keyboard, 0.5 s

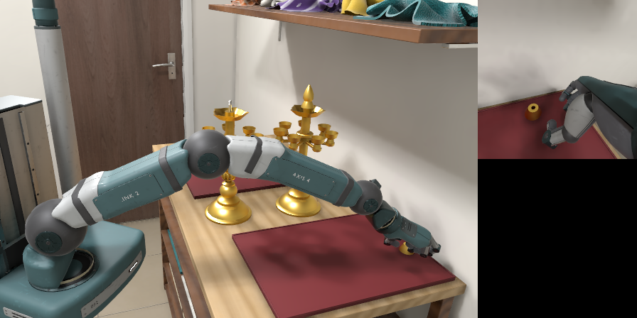R 436 573 809, 22 87 45, 89 0 -45, 30, tips 16 16 107, 16 78 108, 6 44 74. Base. Camera 619, 1 39 92, 100 -3 0

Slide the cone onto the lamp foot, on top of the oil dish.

> d17 f19 w40 q2 x1
